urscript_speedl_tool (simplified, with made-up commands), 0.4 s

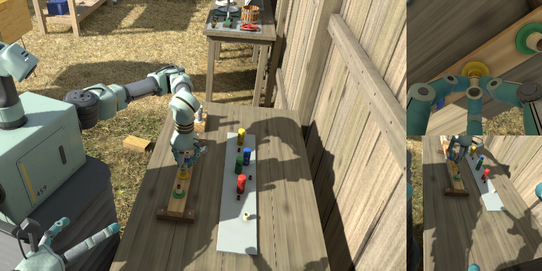R -202 597 425, 49 35 80, 82 12 -56, 142, tips 0 -82 147, 71 41 147, -71 41 147. L -32 778 882, 1 100 0, -20 0 -98, 12, tips 0 14 146, 12 -7 146, -12 -7 146. Base. Camera 877, 2 59 80, 100 -4 0

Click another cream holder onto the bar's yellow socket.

right: speedl(in_tool([0.000, 0.001, 0.000, 0.00, 0.00, 0.00]), a=5)
right: rq_move(0)
right: set_thumb([0.000, 0.000, 0.000])
right: set_index([0.000, 0.000, 0.000])
right: set_middle([0.000, 0.000, 0.000])
left: speedl(in_tool([0.000, 0.001, 0.000, 0.00, 0.00, 0.00]), a=5)
left: rq_move(240)
left: set_thumb([0.000, 0.000, 0.000])
left: set_index([0.000, 0.000, 0.000])
left: set_middle([0.000, 0.000, 0.000])
set_base([0.000, 0.000, 0.000])
